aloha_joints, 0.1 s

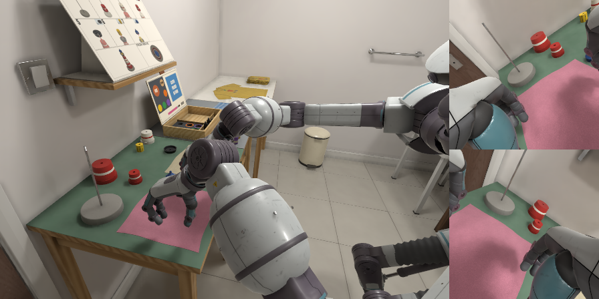R joints 111 21 -70 96 43 -92 66, 835 59 872, -1 -1 -100, 100 -1 -1, 55, tips 22 21 153, 30 95 155, 6 97 154. L joints 94 46 -44 103 48 -86 39, 839 261 878, 0 0 -100, -100 1 0, 54, tips 22 -20 153, 30 -93 154, 6 -96 154. Torso joints 284. Base. Camera 611 691 1359, 19 -85 -49, -97 -24 3
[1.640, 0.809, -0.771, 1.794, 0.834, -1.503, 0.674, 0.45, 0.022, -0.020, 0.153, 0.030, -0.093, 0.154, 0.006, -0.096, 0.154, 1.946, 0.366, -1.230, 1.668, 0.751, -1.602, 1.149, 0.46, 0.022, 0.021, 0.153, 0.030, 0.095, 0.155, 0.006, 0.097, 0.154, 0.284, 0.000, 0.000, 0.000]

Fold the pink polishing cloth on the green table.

[1.640, 0.800, -0.774, 1.773, 0.830, -1.489, 0.660, 0.47, 0.021, -0.019, 0.153, 0.030, -0.096, 0.155, 0.006, -0.096, 0.154, 1.943, 0.357, -1.232, 1.642, 0.747, -1.588, 1.138, 0.45, 0.021, 0.019, 0.153, 0.030, 0.096, 0.154, 0.006, 0.095, 0.154, 0.284, 0.000, 0.000, 0.000]
